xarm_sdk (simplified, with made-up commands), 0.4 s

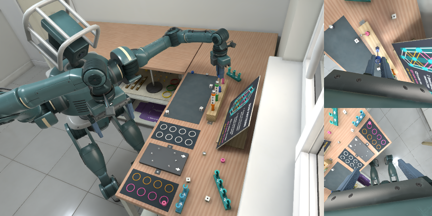R 416 -17 1100, 0 0 -100, 0 -100 0, 110. L 310 593 919, 4 2 -100, 96 -26 4, 16. Base. Camera 955 -133 1638, -63 35 -69, 59 80 -13
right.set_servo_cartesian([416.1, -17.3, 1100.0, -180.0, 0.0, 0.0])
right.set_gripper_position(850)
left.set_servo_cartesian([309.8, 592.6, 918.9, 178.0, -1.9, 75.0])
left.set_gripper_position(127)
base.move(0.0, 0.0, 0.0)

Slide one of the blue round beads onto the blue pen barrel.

left.set_servo_cartesian([312.8, 593.5, 869.3, 179.8, -0.2, 74.9])
left.set_gripper_position(3)
base.move(-0.1, 0.0, 0.0)
